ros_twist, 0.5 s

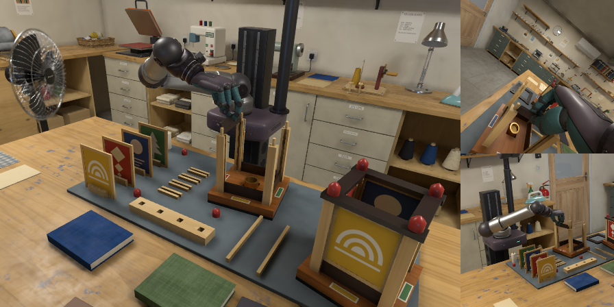R 502 228 223, -6 39 -92, -8 92 39, 0, tips 15 40 124, 25 53 126, 7 54 125, -10 43 55, -22 42 51. Base. Camera 1188 608 493, -79 -44 -44, -50 86 5

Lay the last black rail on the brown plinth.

twist: {linear: {x: 0.000, y: 0.019, z: -0.008}, angular: {x: -0.62, y: -0.07, z: 0.01}}
gripper: {position: 0.000}
thumb: {thumb_x: 0.000, thumb_y: 0.000, thumb_z: 0.000}
index: {index_x: 0.000, index_y: 0.000, index_z: 0.000}
middle: {middle_x: 0.000, middle_y: 0.000, middle_z: 0.000}
ring: {ring_x: 0.000, ring_y: 0.000, ring_z: 0.000}
little: {little_x: 0.000, little_y: 0.000, little_z: 0.000}
cmd_vel: {linear: {x: 0.000, y: 0.000}, angular: {z: 0.000}}
